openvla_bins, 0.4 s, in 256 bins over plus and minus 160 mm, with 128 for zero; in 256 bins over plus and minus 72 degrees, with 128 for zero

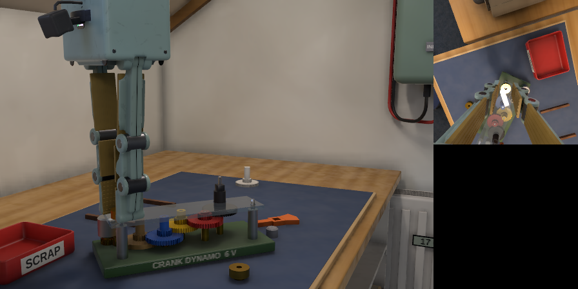R -117 64 584, 0 99 16, -62 -12 77, 32. Camera 259, 0 -99 -16

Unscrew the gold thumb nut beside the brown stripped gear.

128 128 128 128 189 138 46
